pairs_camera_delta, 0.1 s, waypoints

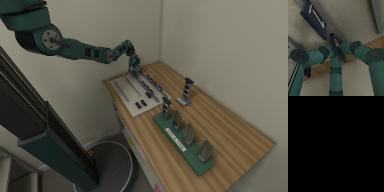R -85 -208 1166, -8 55 83, -86 -46 22, 6, tips 0 -10 152, 14 8 153, -7 4 153. Base. Camera 1551, -5 -72 -69

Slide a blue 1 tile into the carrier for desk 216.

position x=+0 y=+0 z=+0 grip=-6 thumb thumb_x=+0 thumb_y=+11 thumb_z=-5 index index_x=-14 index_y=-8 index_z=-8 middle middle_x=+11 middle_y=-6 middle_z=-9 | base forward=+0 left=+0 turn_left=+0.0
